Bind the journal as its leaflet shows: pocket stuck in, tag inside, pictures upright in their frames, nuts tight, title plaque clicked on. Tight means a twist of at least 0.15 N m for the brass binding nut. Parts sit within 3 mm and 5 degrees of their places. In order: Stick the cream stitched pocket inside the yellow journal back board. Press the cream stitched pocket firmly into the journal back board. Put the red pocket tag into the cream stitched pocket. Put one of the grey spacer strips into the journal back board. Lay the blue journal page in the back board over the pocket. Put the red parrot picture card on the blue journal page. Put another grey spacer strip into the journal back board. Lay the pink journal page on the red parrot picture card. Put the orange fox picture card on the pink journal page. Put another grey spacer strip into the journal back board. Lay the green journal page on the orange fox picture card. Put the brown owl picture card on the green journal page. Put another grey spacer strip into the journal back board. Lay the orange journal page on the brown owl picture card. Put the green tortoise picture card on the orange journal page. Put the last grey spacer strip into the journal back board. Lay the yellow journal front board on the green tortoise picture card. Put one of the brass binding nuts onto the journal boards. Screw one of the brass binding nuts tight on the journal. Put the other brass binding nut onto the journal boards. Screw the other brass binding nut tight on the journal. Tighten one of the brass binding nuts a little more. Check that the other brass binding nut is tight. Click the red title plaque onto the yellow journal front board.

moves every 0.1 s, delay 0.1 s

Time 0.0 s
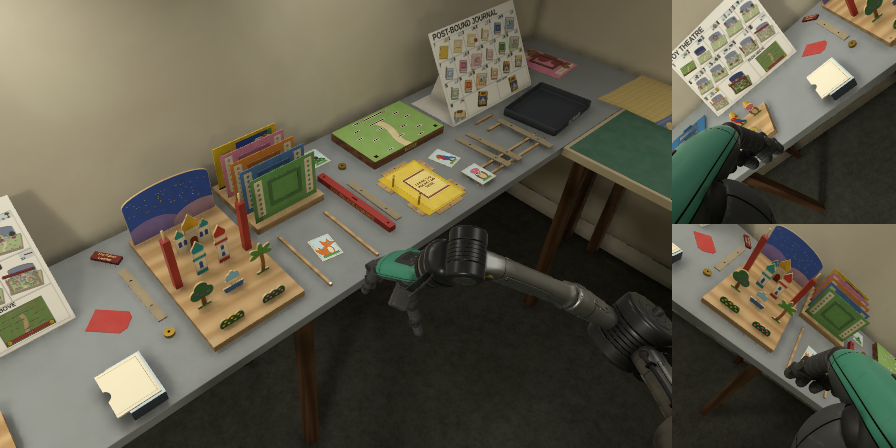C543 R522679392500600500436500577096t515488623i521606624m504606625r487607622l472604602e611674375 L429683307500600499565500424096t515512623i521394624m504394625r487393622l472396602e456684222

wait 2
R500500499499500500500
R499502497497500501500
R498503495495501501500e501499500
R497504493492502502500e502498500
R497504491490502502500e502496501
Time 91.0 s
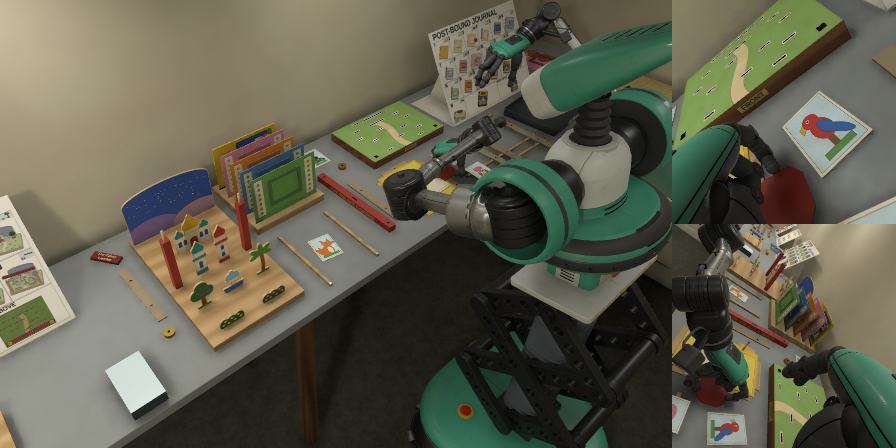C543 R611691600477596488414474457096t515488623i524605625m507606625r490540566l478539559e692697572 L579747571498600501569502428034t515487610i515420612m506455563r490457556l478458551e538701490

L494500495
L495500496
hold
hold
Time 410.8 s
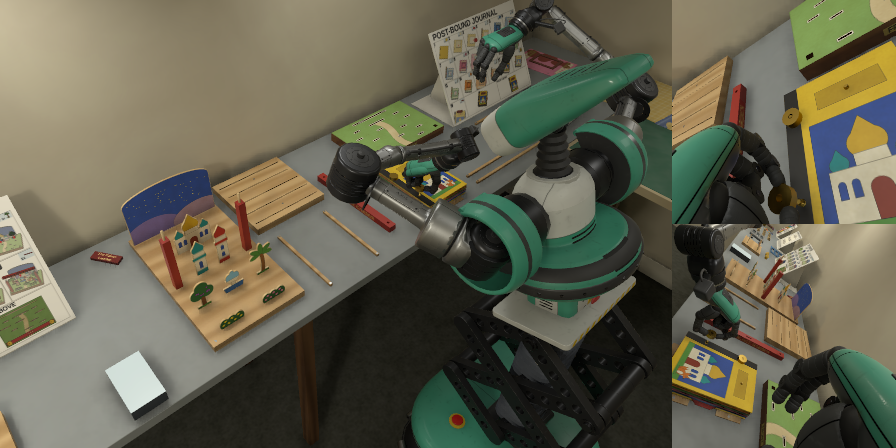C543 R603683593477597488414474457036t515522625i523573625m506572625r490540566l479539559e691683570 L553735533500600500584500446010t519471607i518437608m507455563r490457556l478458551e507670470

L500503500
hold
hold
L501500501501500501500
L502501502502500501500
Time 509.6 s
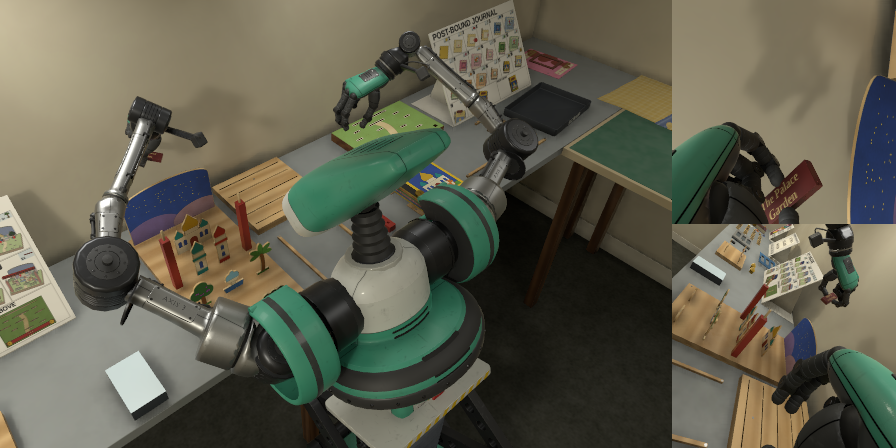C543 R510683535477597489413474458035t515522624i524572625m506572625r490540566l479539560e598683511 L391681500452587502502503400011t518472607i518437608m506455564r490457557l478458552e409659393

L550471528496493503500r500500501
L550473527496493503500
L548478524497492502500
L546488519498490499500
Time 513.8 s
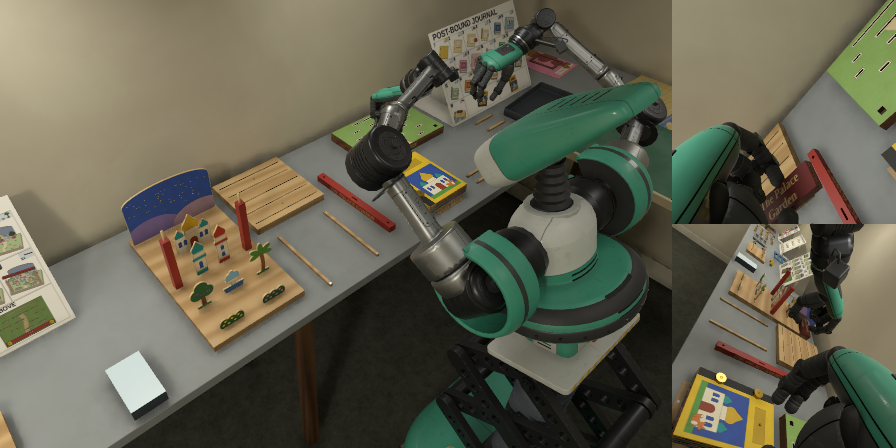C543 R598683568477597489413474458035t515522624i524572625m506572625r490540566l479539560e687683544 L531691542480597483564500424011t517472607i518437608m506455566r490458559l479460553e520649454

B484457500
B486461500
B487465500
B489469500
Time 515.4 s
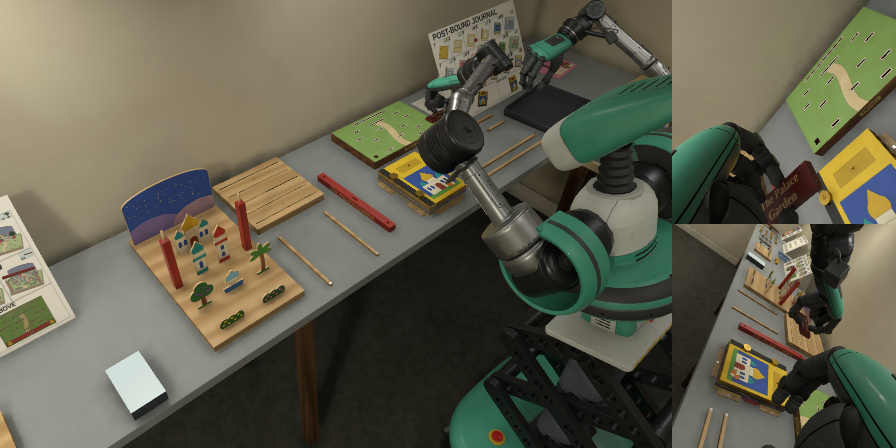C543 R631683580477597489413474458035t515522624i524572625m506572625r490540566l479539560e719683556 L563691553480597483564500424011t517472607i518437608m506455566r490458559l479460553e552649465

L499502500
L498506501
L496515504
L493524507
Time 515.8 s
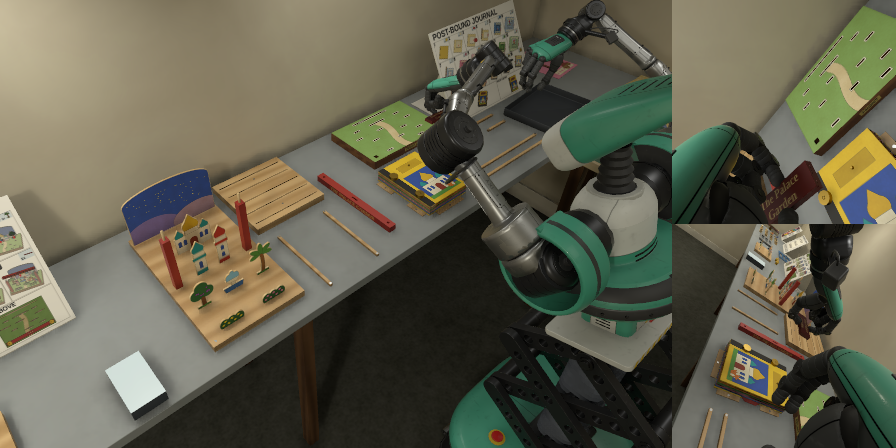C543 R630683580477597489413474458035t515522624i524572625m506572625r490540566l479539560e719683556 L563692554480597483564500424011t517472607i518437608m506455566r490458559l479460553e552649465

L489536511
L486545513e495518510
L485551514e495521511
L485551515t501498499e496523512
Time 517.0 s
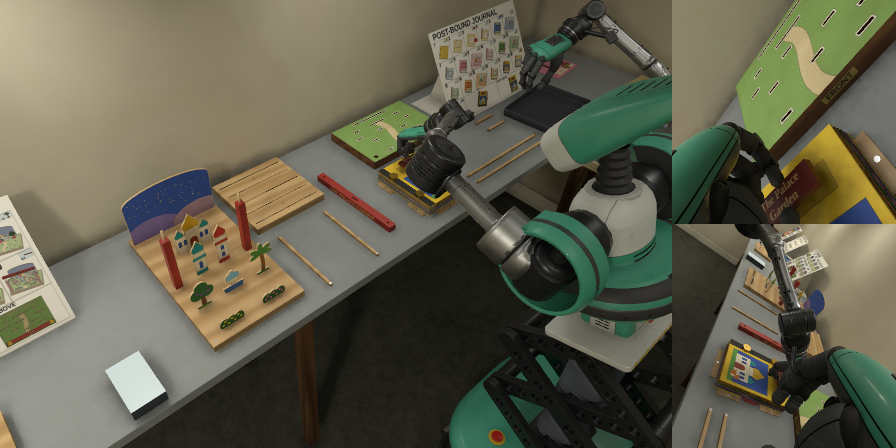C543 R630682580477597489413474458035t515522624i524572625m506572625r490540566l479539560e719683556 L550736566481597483565500424010t518472607i518437607m506455563r490457556l478458551e549670476

Lm500500502r500500501
hold
Lm500500502r500500502l500500501
hold
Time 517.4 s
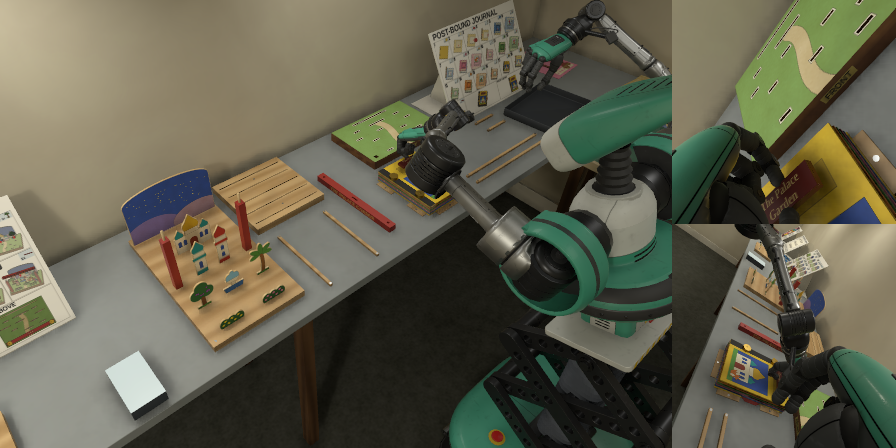C543 R630683580477597489413474458035t515522624i524572625m506572625r490540566l479539560e719683556 L550736566480597483565500424011t518472607i518437607m506455565r490458558l478459552e549670476

hold
L499501501
L499503501501501499500
L499505501501502499500
L499505501
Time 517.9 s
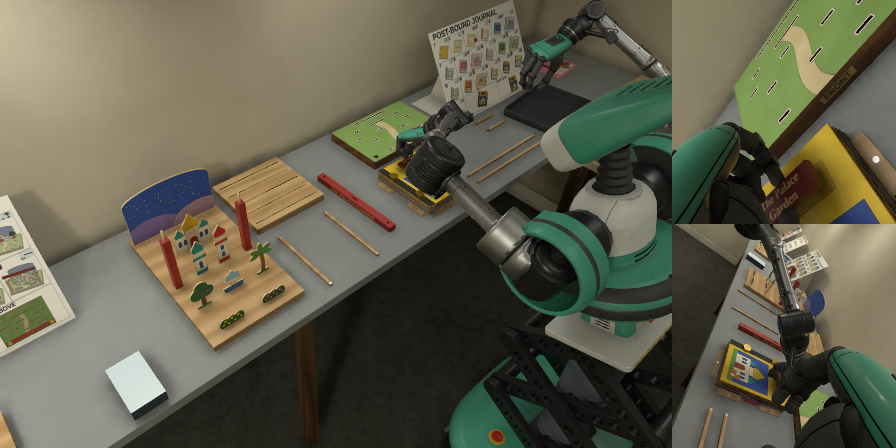C543 R630683580477597489413474458035t515522624i524572625m506572625r490540566l479539560e719683556 L549737567481597484564500423011t518472607i518437607m506455566r490457559l478459553e549670476

L500504501
L500503500
hold
hold
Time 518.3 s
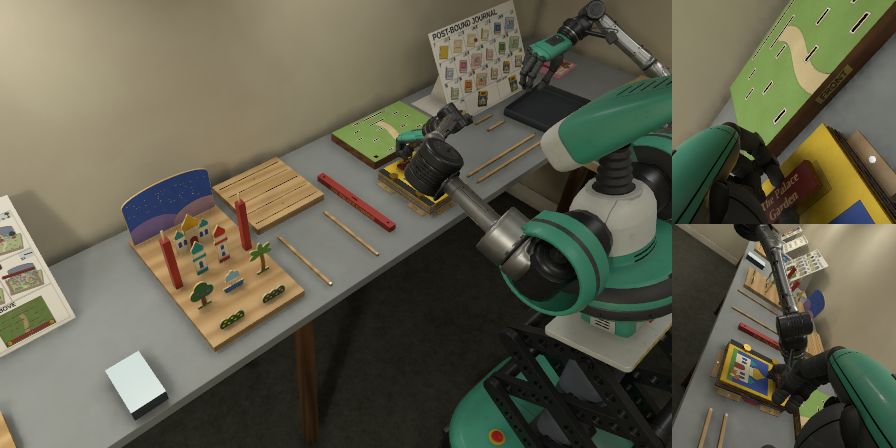C543 R630683580477597489413474458035t515522624i524572625m506572625r490540566l479539560e719683556 L549739567481597485563500423011t518472607i518437607m506455566r490457559l478459553e548671476

hold
L500501500
L501502500
L501503500
L501504500
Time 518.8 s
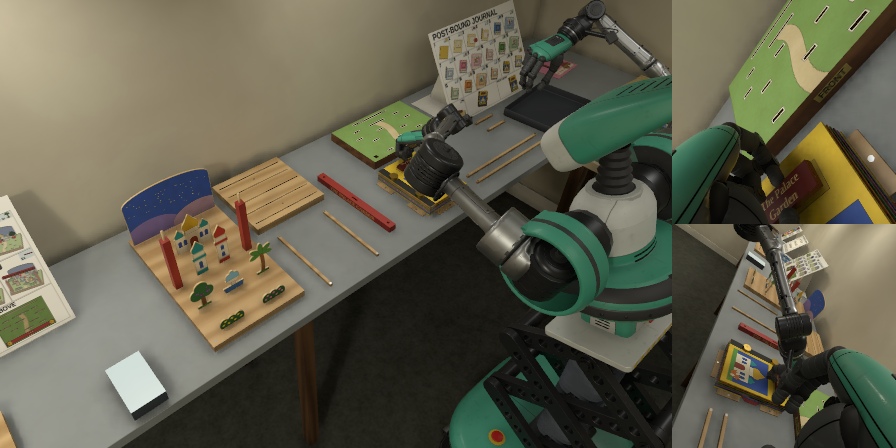C543 R630683580477597489413474458035t515522624i524572625m506572625r490540566l479539560e719683556 L549739567481597485563500423011t518472607i518437607m506455566r490457559l478459553e548672476

L500504500500501499500
L500503499
Lt500498499
Lt500497499i501505498m500500499r500500499
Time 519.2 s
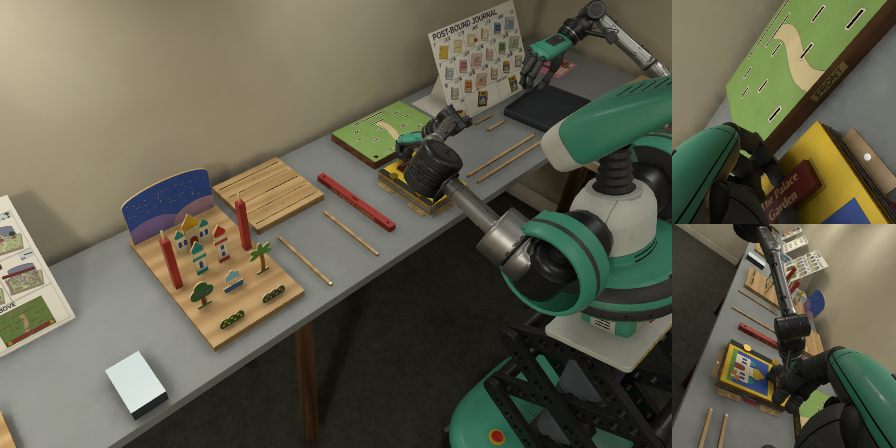C543 R631682580477597489413474458035t515522624i524572625m506572625r490540566l479539560e719683556 L549740567482597485563500422011t518472607i518437607m506455566r490457559l478459553e548672476

L500502500i501506498m500500498r500500498l501500499
Lt500496498i501507497
Lm500500498l500500499
Lt500498499i501504499m500500499
L500501500t501500500i501500500m500500501r500500501l500500501
L500500500t500501500i500499500
Lt499502500i499498500
Lt499503500i499497500
L500499500t500504500i500497500
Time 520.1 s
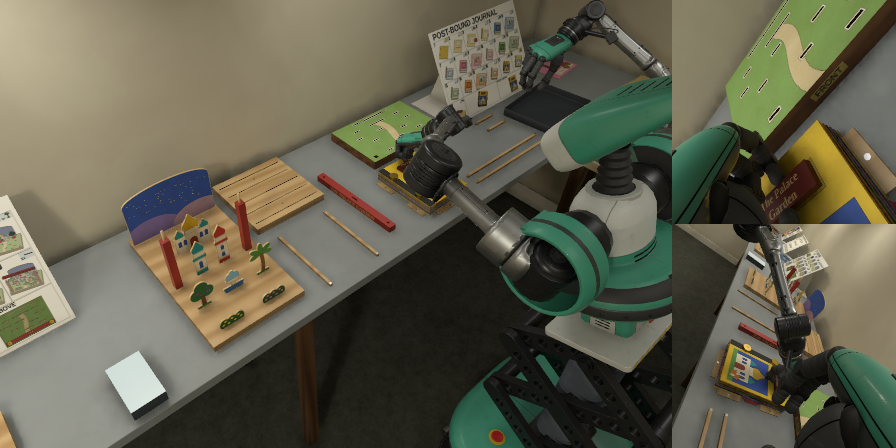C543 R630683580477597489413474458035t515522624i524572625m506572625r490540566l479539560e719683556 L549740567482597485563499422013t518473607i518435607m506455565r490458558l478459553e548672476

L500494500t499506500i499493500m500501504r500500502l501501502
L500486500t499504500i499493501m500500506l501501504
L500478500t499501500i499496501m500501507r500503504l500500503
L500475499m500500505r500502504l500500503e503487498
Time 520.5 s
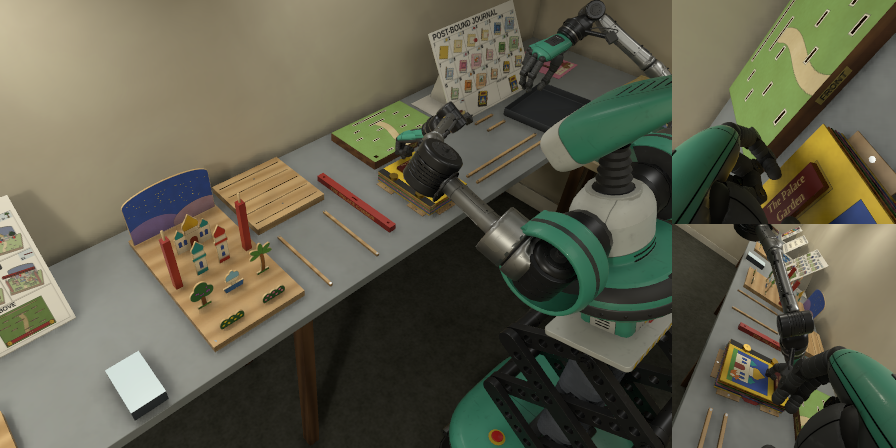C543 R630683580477597489413474458035t515522624i524572625m506572625r490540566l479539560e719683556 L549737567482597485563499422022t517479607i517428607m506456569r490458560l479460555e548671476

L500480499i500501500m500500503r500501504
L500489500m500500502r500499503
Lr500500502l500500501
Lr500500502
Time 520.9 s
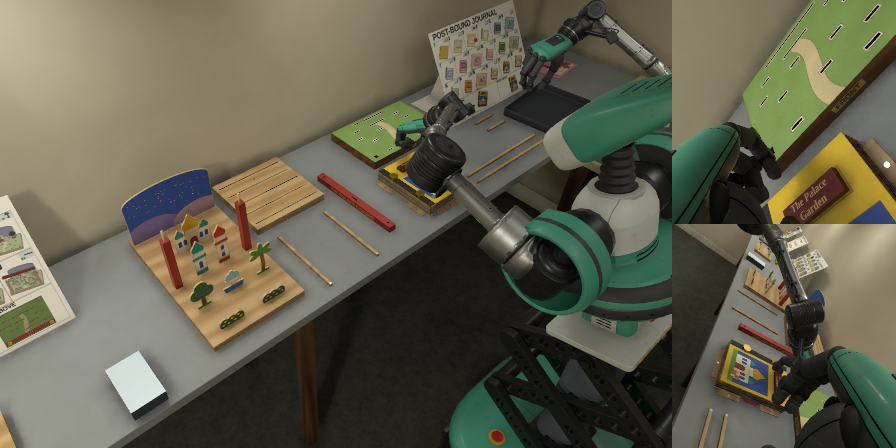C543 R631683579477597489413474458035t515522624i524572625m506572625r490540566l479539560e719682555 L549730567482597485562499422020t517478607i517428608m506456574r490459565l478460558e548668475

hold
L500498499t500503500i499497500l501501501
L500496498t499509502i498492502
L500493496t498512509i498488509
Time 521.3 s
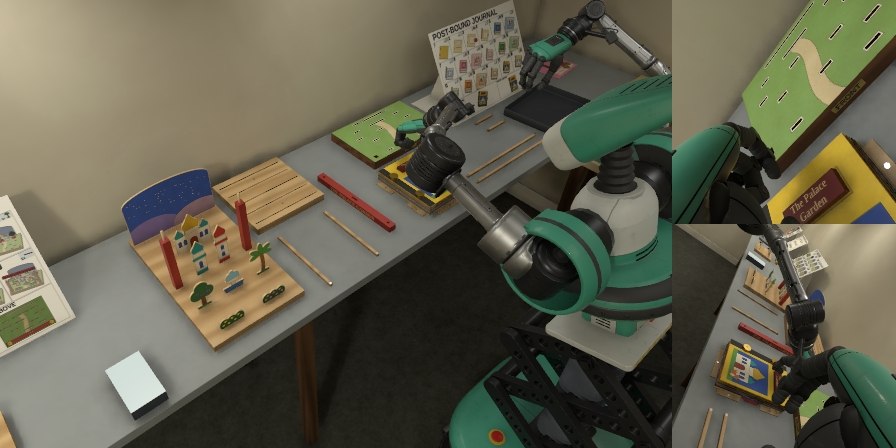C543 R630683580477597489413474458035t515522624i524572625m506572625r490540566l479539560e719682556 L549730567482597485563499422023t516479607i516427608m506457574r490460566l478460559e548668475

L500484491
L499473485t499505505
L498461478t499502502
L498455474t500501500e492475475
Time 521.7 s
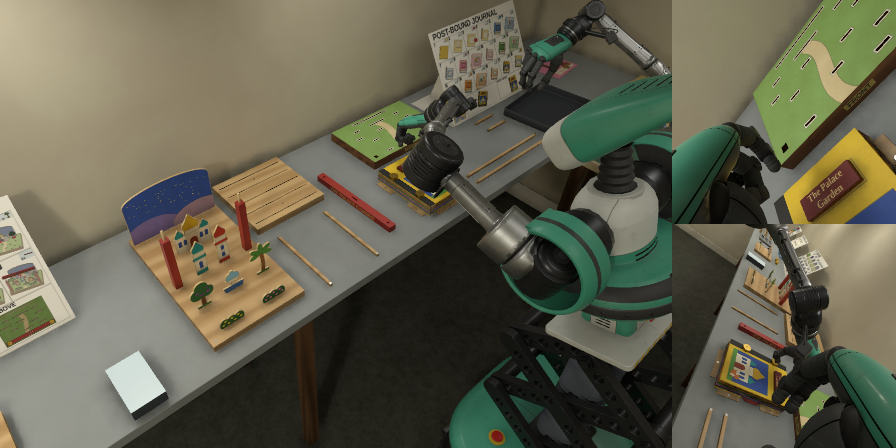C543 R630683580477597489413474458035t515522624i524572625m506572625r490540566l479539560e719682556 L549722563482597485563500422039t515490615i515416617m506457574r490460566l479461559e547664471

L498457476
L498466481
L499478488
L500488494
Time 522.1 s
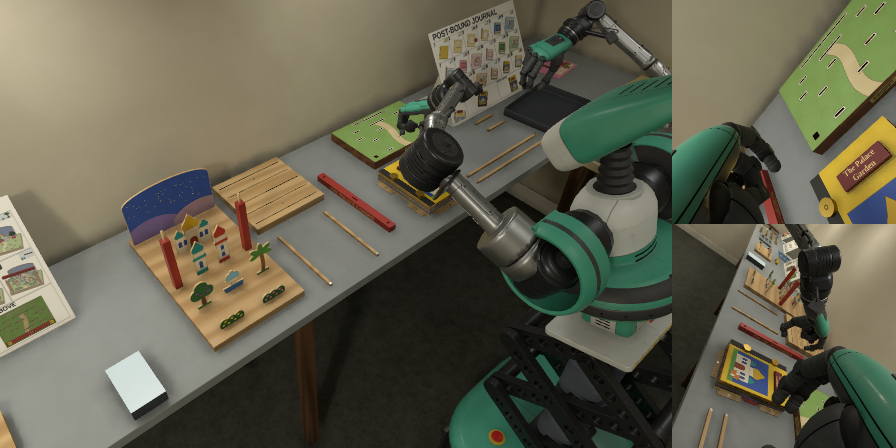C543 R630683580477597489413474458035t515522624i524572625m506572625r490540566l479539560e719683556 L548707554482597485562500422040t515491615i515416617m506457574r490460566l479461559e543656462

L500496497
hold
hold
hold
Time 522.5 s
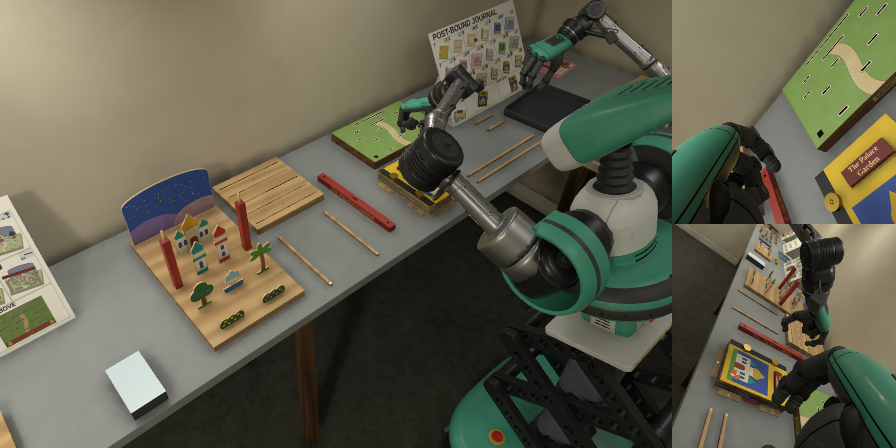C543 R630683580477597489413474458035t515522624i524572625m506572625r490540566l479539560e719683556 L548705553482597485562499422040t515491615i515416617m506457574r490460566l479461559e543655460

hold
hold
hold
hold
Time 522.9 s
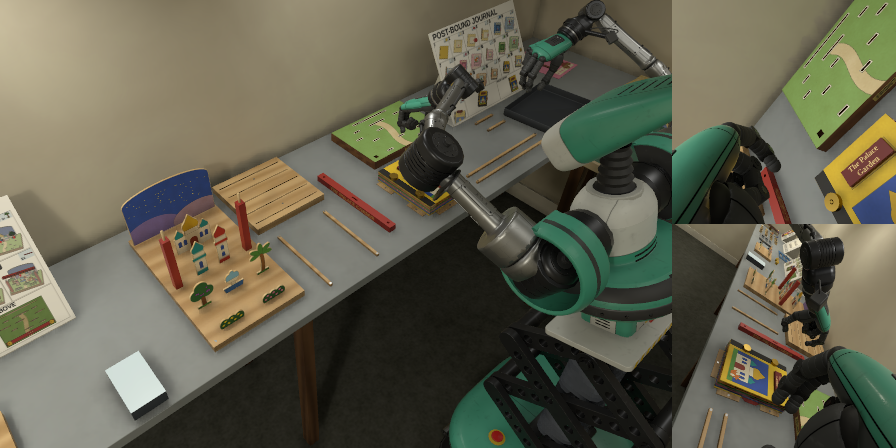C543 R630683580477597489413474458035t515522624i524572625m506572625r490540566l479539560e719683556 L548705553482597485563499422040t515491615i515416617m506457574r490460566l479461559e543655460

hold
hold
hold
hold
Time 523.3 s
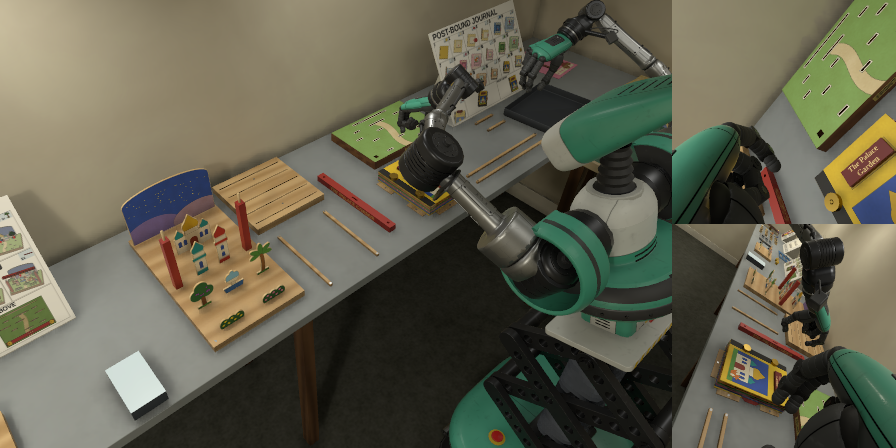C543 R630683580477597489413474458035t515522624i524572625m506572625r490540566l479539560e719683556 L548705553482597485563499422040t515491615i515416617m506457574r490460566l479461559e543655460

done
